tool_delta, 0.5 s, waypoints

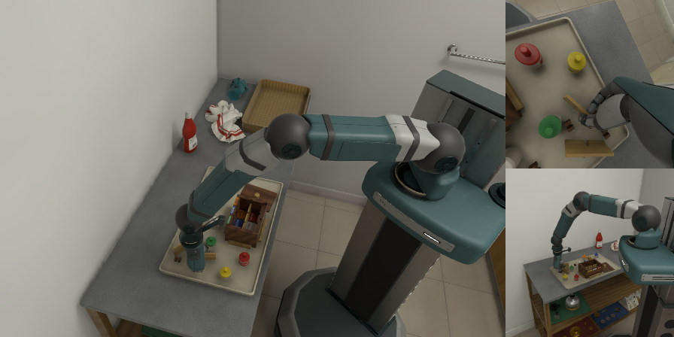R -104 1010 625, -6 80 60, 7 60 -80, 0, tips 19 43 124, 19 54 108, 6 44 72. Base. Camera 1047, 4 70 71, 100 -6 0

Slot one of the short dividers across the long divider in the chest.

R500476468500500500500t504523489i500495499m500500500 B500500501
